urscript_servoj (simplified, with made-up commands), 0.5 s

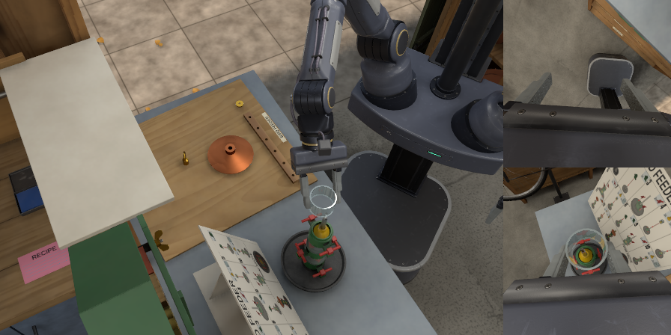R joints 3 26 16 87 -5 38 -35, 598 -109 340, 47 44 -77, 67 -74 -1, 56. L joints -8 12 -9 98 -19 70 5, 424 282 301, 0 0 -100, 0 -100 0, 110. Torso joints 585. Base. Camera 1114 30 1306, -45 -27 -85, -53 85 0
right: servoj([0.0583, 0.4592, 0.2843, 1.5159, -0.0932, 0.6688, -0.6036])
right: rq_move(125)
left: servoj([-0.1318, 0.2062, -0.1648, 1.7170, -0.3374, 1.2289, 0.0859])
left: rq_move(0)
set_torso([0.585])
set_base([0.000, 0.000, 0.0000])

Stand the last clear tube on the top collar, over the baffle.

right: servoj([0.0157, 0.4769, 0.2710, 1.5196, -0.1163, 0.6437, -0.5631])
right: rq_move(148)
set_base([0.000, 0.000, 0.0002])
